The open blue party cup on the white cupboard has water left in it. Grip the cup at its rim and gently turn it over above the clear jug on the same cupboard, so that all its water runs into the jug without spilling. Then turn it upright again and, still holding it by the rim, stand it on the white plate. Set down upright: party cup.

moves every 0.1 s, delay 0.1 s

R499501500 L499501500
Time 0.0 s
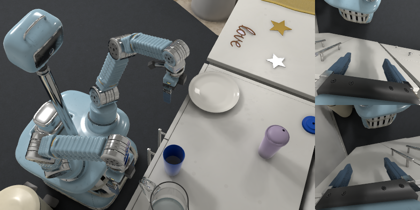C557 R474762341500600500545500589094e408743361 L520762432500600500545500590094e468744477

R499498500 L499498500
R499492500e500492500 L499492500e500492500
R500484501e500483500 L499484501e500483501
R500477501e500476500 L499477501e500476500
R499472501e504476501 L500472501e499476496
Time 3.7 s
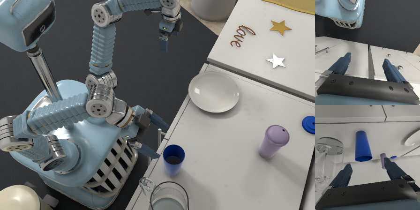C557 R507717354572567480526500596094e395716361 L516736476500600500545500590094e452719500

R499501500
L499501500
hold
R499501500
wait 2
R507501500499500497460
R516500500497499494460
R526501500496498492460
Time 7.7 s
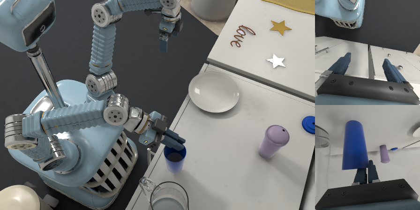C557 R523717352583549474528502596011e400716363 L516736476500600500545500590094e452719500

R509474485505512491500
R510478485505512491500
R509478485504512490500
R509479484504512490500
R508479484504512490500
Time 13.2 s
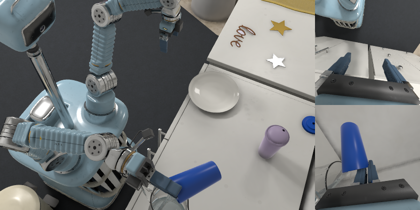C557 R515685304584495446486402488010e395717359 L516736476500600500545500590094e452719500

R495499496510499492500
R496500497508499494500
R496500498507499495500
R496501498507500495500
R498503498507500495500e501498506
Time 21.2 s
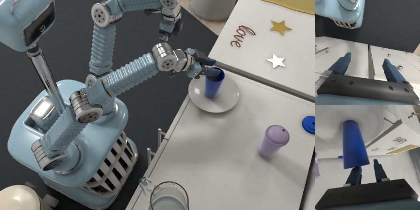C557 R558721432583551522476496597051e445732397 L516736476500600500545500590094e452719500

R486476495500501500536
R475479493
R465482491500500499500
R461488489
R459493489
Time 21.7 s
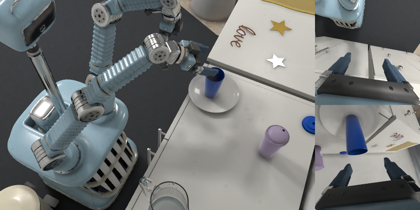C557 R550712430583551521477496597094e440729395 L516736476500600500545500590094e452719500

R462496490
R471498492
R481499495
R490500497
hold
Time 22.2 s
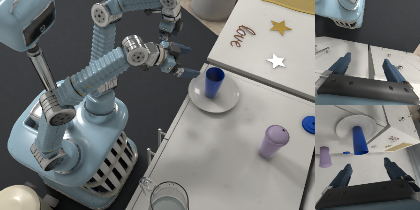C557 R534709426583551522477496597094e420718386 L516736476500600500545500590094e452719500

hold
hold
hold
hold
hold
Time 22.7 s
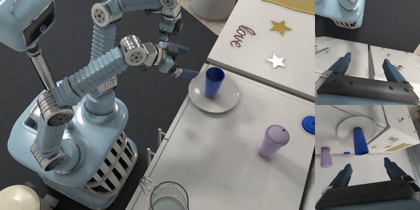C557 R534709426583551522477496597094e420718386 L516736476500600500545500589094e452719500

hold
hold
hold
hold
hold
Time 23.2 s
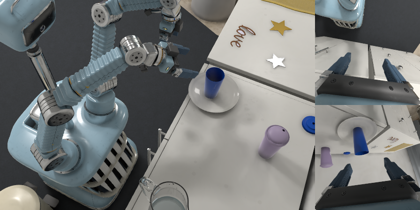C557 R534709426583551522477496597094e420718386 L516736476500600500545500590094e452719500

hold
hold
hold
hold
hold
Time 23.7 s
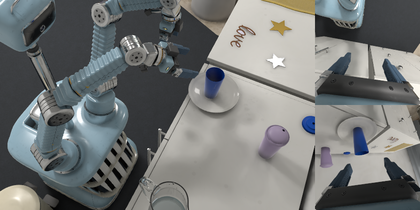C557 R534709426583551522477496597094e420718386 L516736476500600500545500590094e452719500

done
